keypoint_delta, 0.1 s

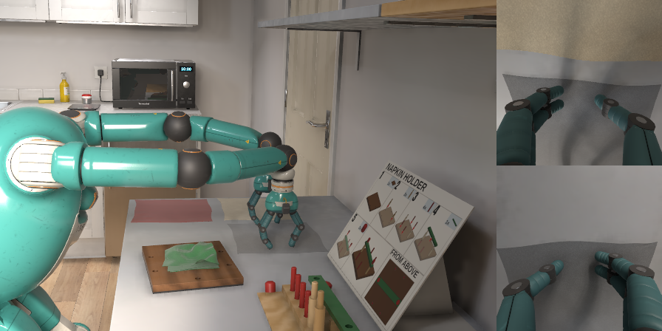R 103 538 1451, 0 100 -1, -99 0 -14, 46, tips 0 -32 145, 12 31 146, -12 31 147. L 72 536 1645, 0 100 1, 99 0 15, 45, tips 0 32 146, 12 -31 147, -12 -31 147. Base. Camera 559, 1 22 98, 100 -3 0

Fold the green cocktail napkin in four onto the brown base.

R501501500504500500496500499t500500500i500500500m500500499 L502502500504499501495499499t500500500i500500500m500500500 B500500500
